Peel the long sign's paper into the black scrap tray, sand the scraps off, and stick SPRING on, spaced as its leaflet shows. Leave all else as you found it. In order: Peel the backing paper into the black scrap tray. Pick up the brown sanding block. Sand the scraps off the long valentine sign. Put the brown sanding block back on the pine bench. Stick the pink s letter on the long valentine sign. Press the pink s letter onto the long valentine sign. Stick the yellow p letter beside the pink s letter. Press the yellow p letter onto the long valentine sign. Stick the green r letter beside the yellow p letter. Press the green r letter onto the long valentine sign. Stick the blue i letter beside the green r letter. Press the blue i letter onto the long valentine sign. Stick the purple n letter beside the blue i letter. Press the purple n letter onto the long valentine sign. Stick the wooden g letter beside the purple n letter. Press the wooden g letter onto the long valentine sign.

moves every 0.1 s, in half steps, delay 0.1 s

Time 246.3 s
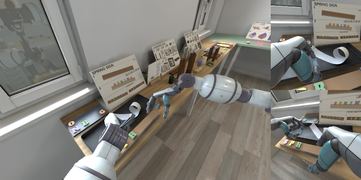C536 R525633372473573437417515554055t521506653i521610655m508555593e669602352 L483640361534582547575506434018t525468634i526417636m509444579e446612210

L596528507502502504500e558550522
L570536504t499498499m500500502e545538511
L533538501502500501500e527522499
R500500500 L507528500i500505498
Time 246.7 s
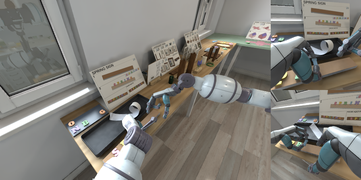C536 R525633372473573437417515554055t521506653i521610655m508555593e668602352 L500646363533582547574509434018t525468633i526417635m509444581e455620213

L498516499
hold
hold
hold
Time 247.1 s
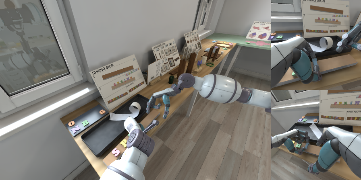C536 R525633372473573437417515554055t521506653i521610655m508555593e669602352 L500649362533582548574509434018t525468634i526417635m509444581e456620213

hold
L500500500
L501500498
L501498498
hold
